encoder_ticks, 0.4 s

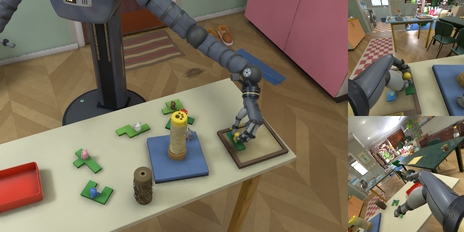R joints 34 29 -19 124 -141 61 -93, 566 -79 331, 31 90 -31, 95 -30 9, 96, tips 15 -12 123, 21 106 124, 4 106 125, -13 107 122, -28 104 102. L joints 10 55 29 54 77 -55 -3, 499 720 79, 46 -38 -80, -73 -68 -10, 18, tips 16 -30 124, 24 -61 125, 6 -65 125, -10 -43 56, -22 -42 51. Torso joints 653. Base. Camera 1342 635 1022, -68 -12 -73, -21 98 4
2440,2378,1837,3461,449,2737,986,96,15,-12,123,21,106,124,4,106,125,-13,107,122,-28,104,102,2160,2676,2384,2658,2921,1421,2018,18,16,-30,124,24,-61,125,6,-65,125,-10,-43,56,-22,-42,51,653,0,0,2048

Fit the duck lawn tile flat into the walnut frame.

2440,2378,1837,3461,449,2736,986,96,15,-12,123,21,106,124,4,106,125,-13,107,122,-28,104,102,2177,2679,2368,2642,2918,1419,1998,4,16,-42,120,22,-58,124,6,-57,122,-10,-43,55,-22,-42,51,653,0,0,2048
